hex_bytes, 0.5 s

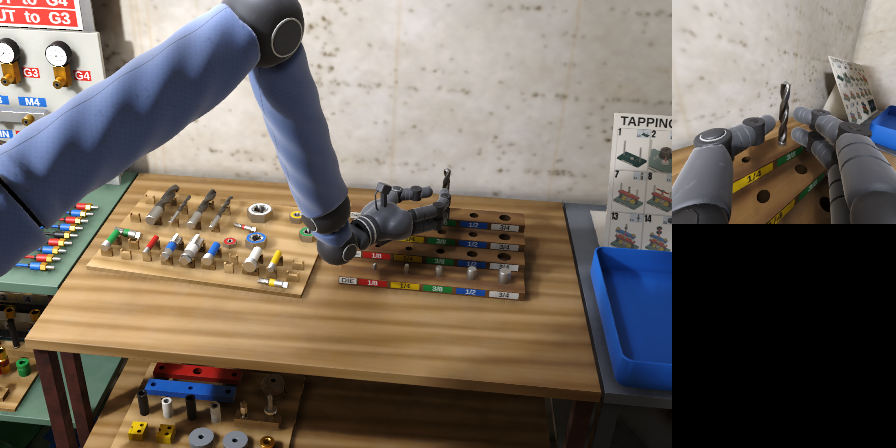R 205 841 1458, 74 -1 67, 67 0 -74, 21, tips 0 -23 176, 15 21 178, -15 21 178. Base. Camera 967, 0 53 85, 100 -1 0

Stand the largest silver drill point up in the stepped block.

91D6AA67E8726CF7F3CE18007C57FE800843808800831803800800800
